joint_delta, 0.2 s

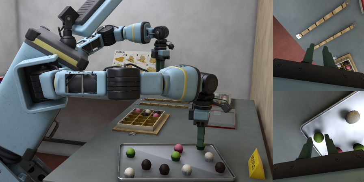R joints 132 47 -105 77 -81 85 52, 602 -358 35, 0 0 -100, -41 -91 0, 35. L joints 151 40 -113 76 -67 93 53, 590 305 171, 0 0 -100, 35 -94 0, 25. Torso joints 349. Base. Camera 221 -1430 458, 14 97 -22, 99 -14 1

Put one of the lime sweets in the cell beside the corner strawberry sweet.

R497499500499499497500500 B500500500
